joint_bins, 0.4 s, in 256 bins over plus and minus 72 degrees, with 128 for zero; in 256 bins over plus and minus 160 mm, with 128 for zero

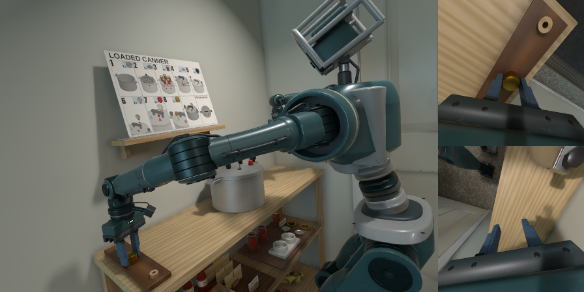R joints 125 60 -114 114 -71 90 -70, 397 -270 234, -1 0 -100, 87 50 -1, 46. L joints 80 67 -96 64 -87 75 -164, 472 545 33, -2 0 -100, -33 94 1, 35. Torso joints 371. Base. Camera -151 789 397, 68 -73 -13, -74 -67 -12

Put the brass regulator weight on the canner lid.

128 128 128 128 128 128 128 106 129 129 128 129 128 129 129 0 128 128 128 128
